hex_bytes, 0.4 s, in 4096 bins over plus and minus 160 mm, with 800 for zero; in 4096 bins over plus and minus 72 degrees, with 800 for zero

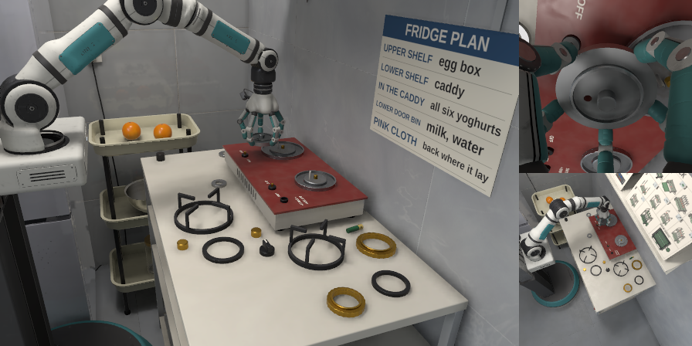R 16 487 1325, -1 100 0, 97 1 -25, 92, tips 0 -54 146, 52 -17 146, 32 44 146, -32 44 146, -51 -17 146. Base. Camera 626, 1 42 91, 100 -2 0

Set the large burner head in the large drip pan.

9F59E381980280D9CB821800800800800800800800800800800800800800800800800800800
